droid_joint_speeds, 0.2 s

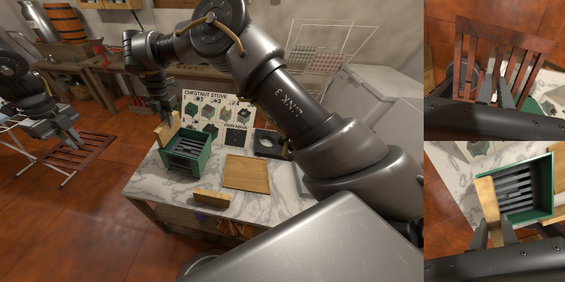R joints 119 -10 -134 58 -60 49 24, 630 -37 269, 0 0 -100, -69 -73 0, 24. L joints 124 23 -127 83 -72 34 20, 594 264 292, 0 0 -100, 82 -58 0, 12. Torso joints 779. Base. Head -23 46. Camera 127 -30 636, 64 -27 -72, -38 -92 0

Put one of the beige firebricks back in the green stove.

[-0.02, 0.00, -0.08, -0.05, 0.05, 0.08, -0.16, 1.00, 0.00, 0.00, 0.00, 0.00, 0.00, 0.00, 0.00, 1.00, 0.000, 0.000, 0.000, 0.00, 0.00, 0.00]
